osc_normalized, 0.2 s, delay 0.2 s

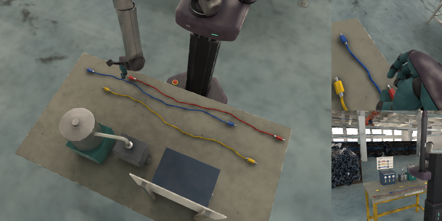R 357 -301 103, 26 -21 -94, -80 -60 -8, 13, tips 17 28 107, 17 67 108, 6 43 74, -10 40 66, -21 39 60. Base. Camera 904 217 1209, -37 -19 -91, -40 91 -3

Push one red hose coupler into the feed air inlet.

[-0.070, 0.126, -0.092, -0.043, -0.011, -0.322, 0.75, 0.000, 0.000, 0.000, 0.000, 0.000, 0.000, 0.000, 0.000, 0.000, 0.000, 0.000, 0.000, 0.000, 0.000, 0.000, 0.000, 0.000, 0.000]
